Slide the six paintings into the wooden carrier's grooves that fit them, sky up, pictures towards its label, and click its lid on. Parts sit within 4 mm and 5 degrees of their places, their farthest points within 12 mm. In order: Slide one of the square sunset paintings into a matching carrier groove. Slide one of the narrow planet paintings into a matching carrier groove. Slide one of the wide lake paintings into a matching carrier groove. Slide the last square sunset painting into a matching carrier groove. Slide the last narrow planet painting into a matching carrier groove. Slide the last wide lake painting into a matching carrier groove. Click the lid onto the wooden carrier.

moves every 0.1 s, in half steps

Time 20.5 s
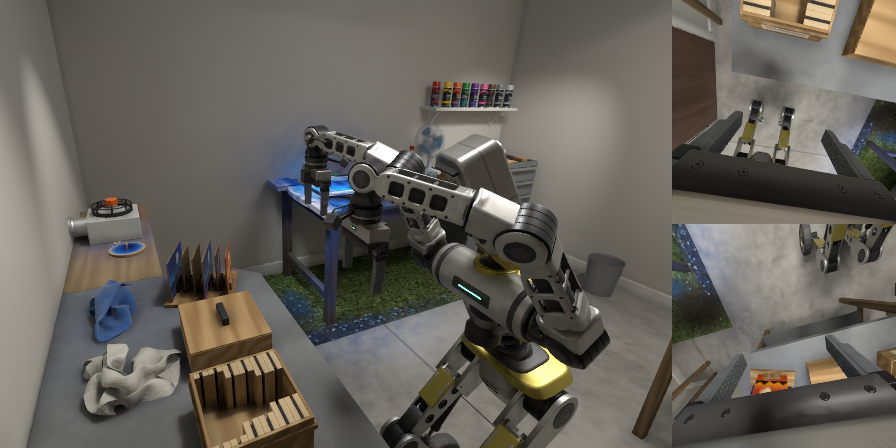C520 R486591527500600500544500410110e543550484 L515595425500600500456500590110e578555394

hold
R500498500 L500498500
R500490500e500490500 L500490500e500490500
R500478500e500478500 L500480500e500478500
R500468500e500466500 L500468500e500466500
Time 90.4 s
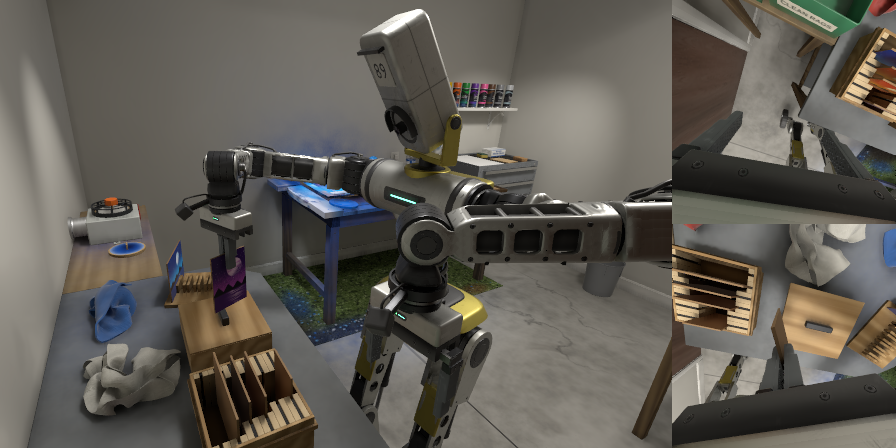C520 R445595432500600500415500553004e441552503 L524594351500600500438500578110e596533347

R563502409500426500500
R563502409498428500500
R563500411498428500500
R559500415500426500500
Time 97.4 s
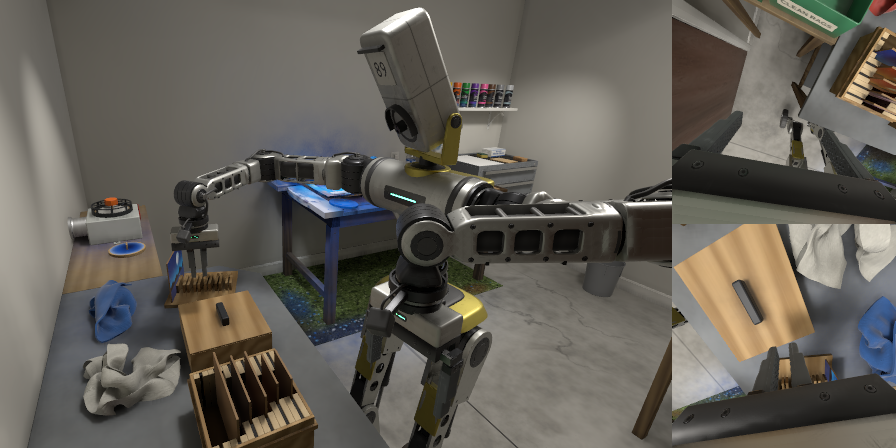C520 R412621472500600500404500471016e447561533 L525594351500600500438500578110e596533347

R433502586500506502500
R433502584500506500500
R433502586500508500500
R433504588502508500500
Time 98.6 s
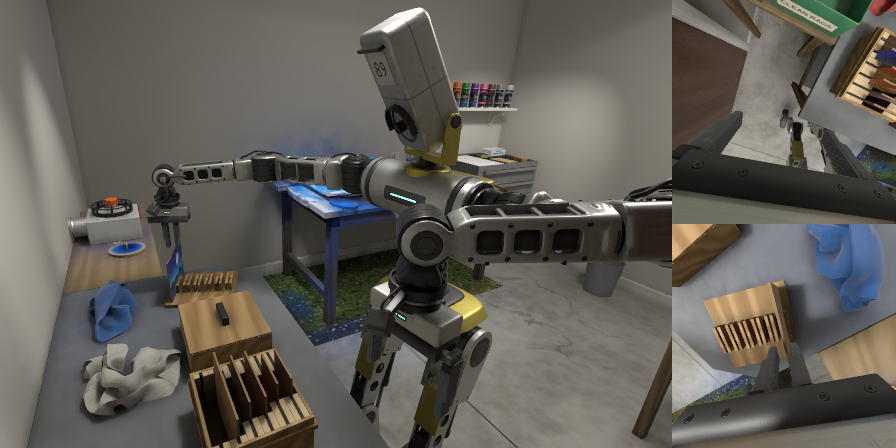C520 R378622517501600500401501483016e447562534 L525594351500600500438500578110e596533347

hold
hold
R498510502
R498522502
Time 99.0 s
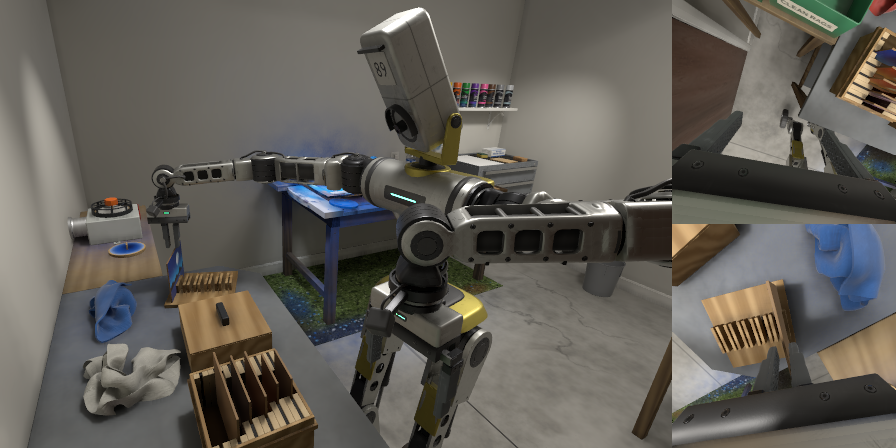C520 R377623517500600500401500483016e447562534 L525594351500600500438500578110e596533347

R500536502
R500544500
R500544500
R500540498
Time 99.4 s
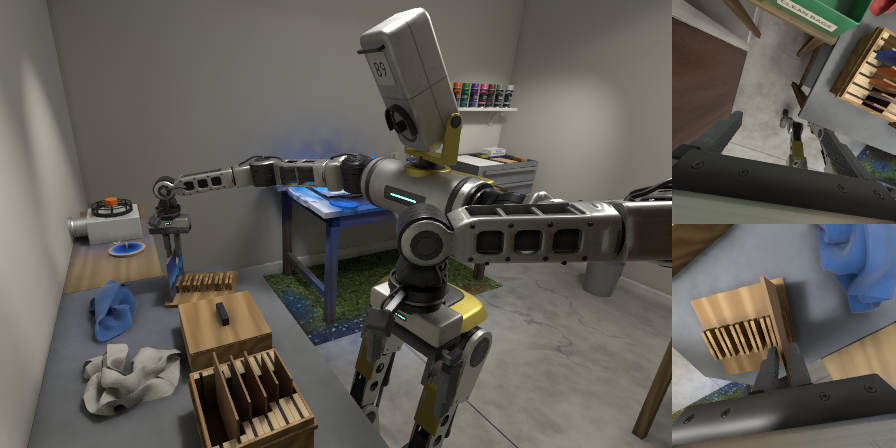C520 R377632517501600500401501483016e447565532 L525594351500600500438500578110e596533347

R500528500
R500516500
hold
hold
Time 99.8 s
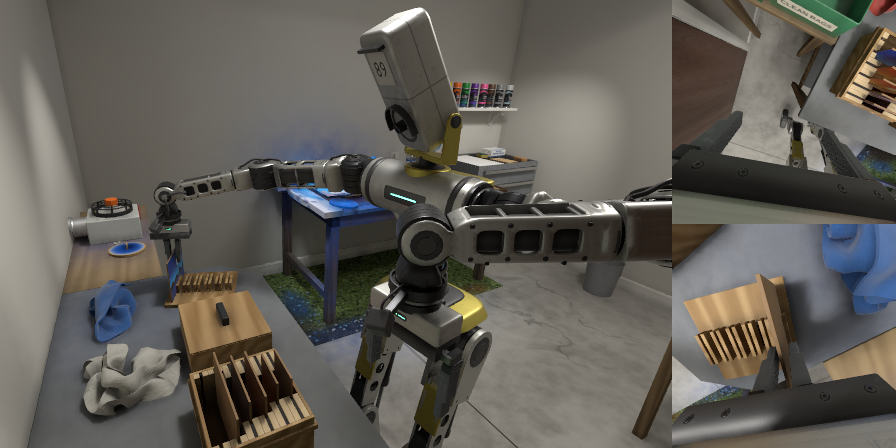C520 R377635517500600500401500483016e447567531 L525594351500600500438500578110e596533347

R500500500500500502485
hold
R500500502500500500500
hold
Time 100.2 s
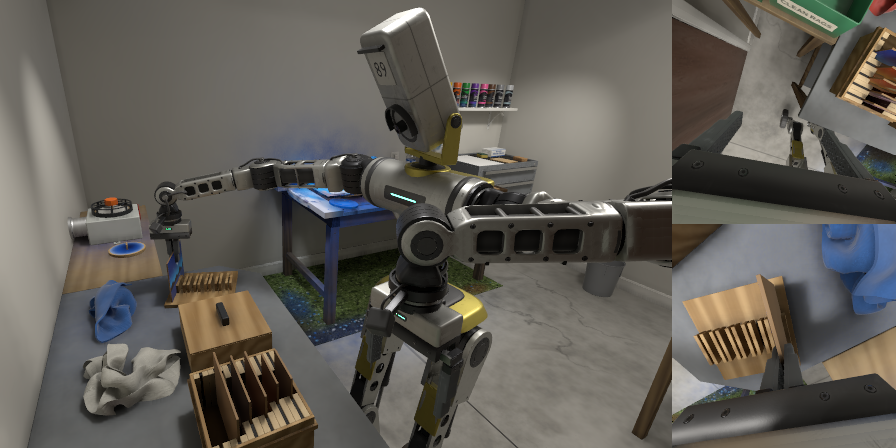C520 R377635517500600500401500483004e447567532 L525594351500600500438500578110e596533347

R500500500
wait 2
R500488500
R500470500
R500442500
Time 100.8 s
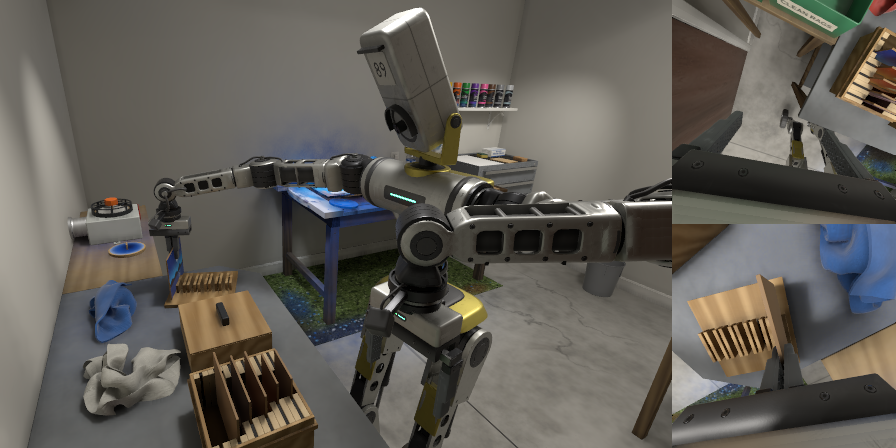C520 R377632517500600500401500483004e447566533 L525594351500600500438500578110e596533347

R500418500e501466512
R500402498e501460510
R502394498e500462506
R507394488e502466502
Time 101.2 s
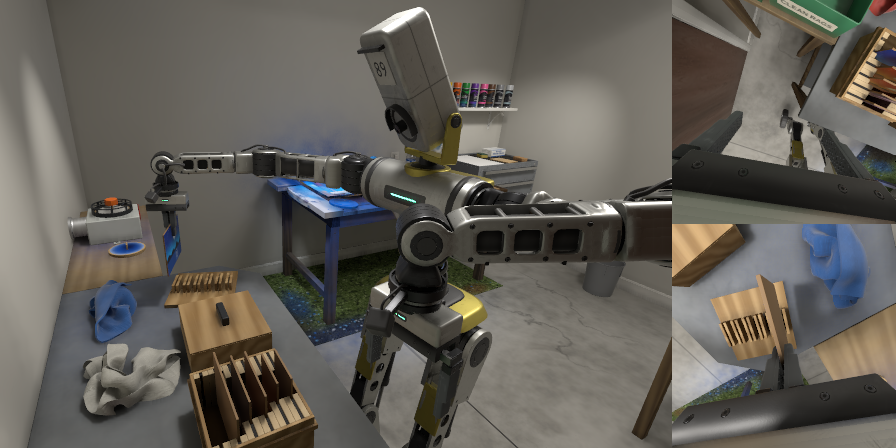C520 R378610517500600500401500483004e447558535 L525594351500600500438500578110e596533347

R514402473e502470500
R527426447500496500500e504476504
R538450424500494500500
R547476410500492498500
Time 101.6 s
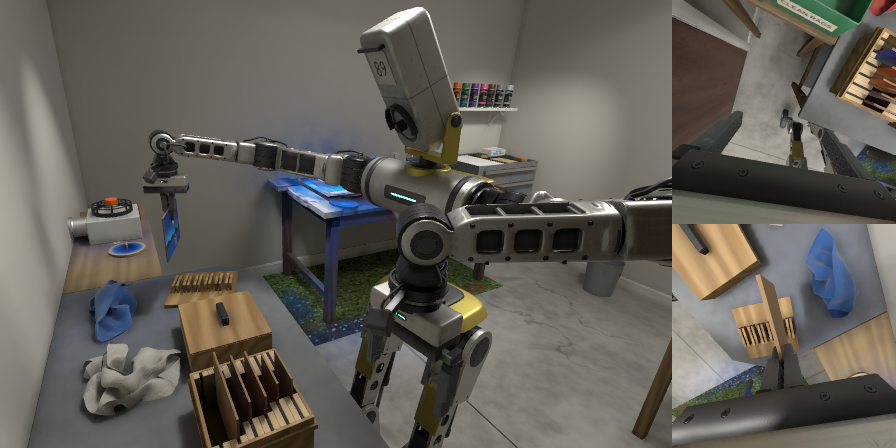C520 R384595504499600500402499480004e448553536 L525594351500600500438500578110e596533347

R549494403500492498500
R549500403500494500500
R549500403500494500500
R551500403498494498500
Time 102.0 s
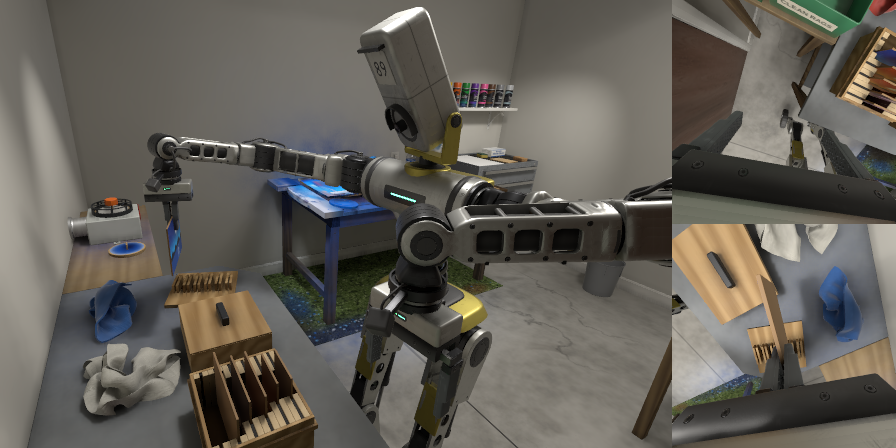C520 R394595483500600501403500475004e446553533 L525594351500600500438500578110e596533347

R551500403498492498500
R549500403500492500500
R549500403500494500500
R549500403500494500500e487494447
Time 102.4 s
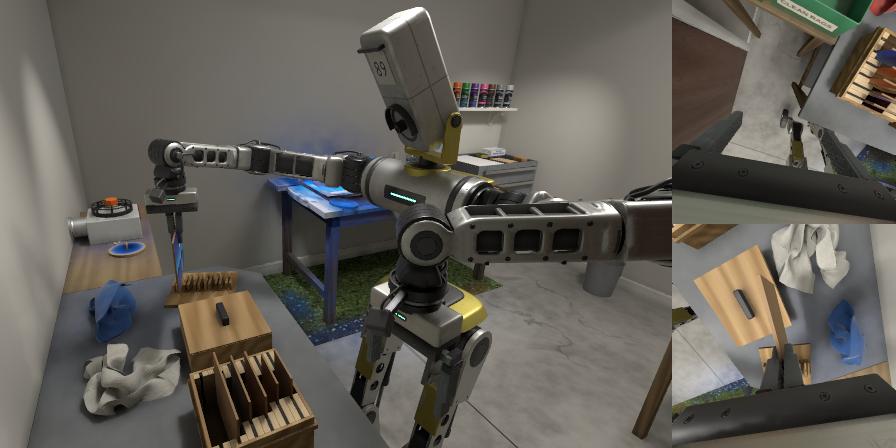C520 R405595462500600501404500471004e443553524 L525594351500600500438500578110e596533347

R549500405498494500500e489490445
R549500403498492500500
R549500403500492500500
R549498403500494500500
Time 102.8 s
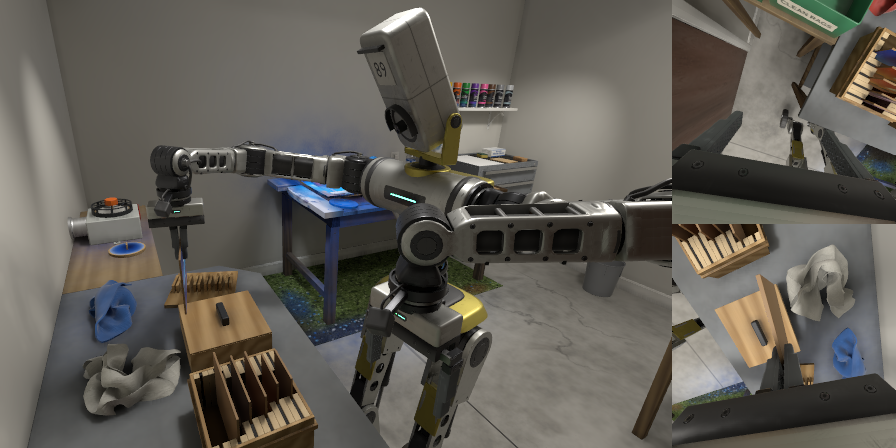C520 R415595442500600501406500465004e441552510 L525594351500600500438500578110e596533347

R549500405500494500500
R549500405498494500500
R549500403498494500500
R549498403500492500500
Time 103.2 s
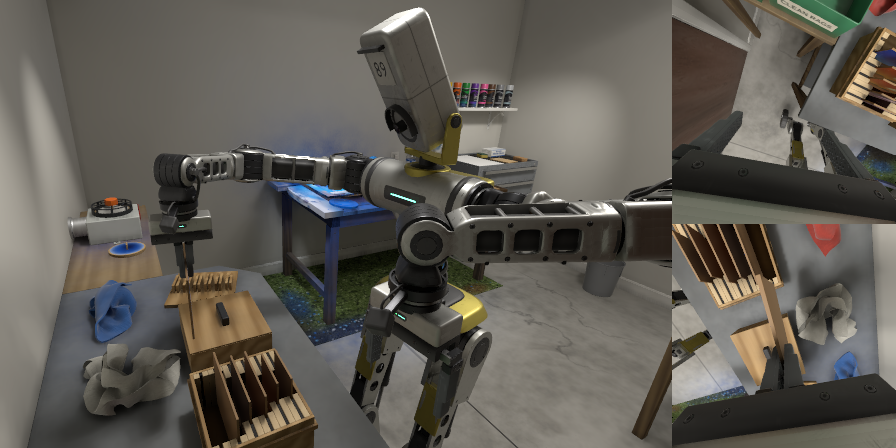C520 R424596424500600500408500462004e442551493 L525594351500600500438500578110e596533347

R549498403500492500500
R549500405500494500500
R549500405500494500500
R549500405498492500500
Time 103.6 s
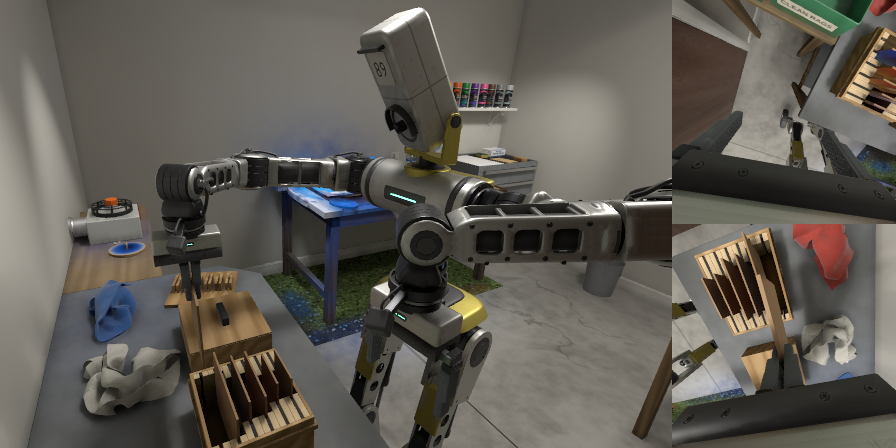C520 R436595400501600501410501457004e448551473 L525594351500600500438500578110e596533347

R549504405498492502500
R543520414500494502500
R536540428500494500500
R525558451
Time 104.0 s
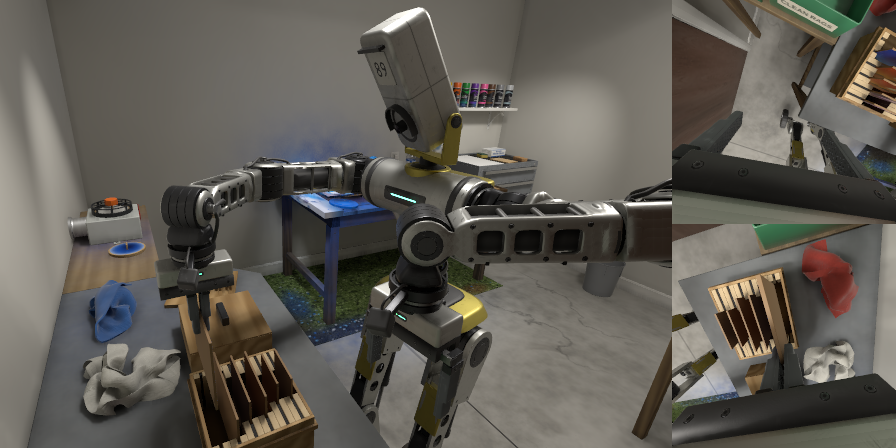C520 R445601383500600501412501452004e460552455 L525594351500600500438500578110e596533347

R516566471
R505556488
R502538496
R500518500
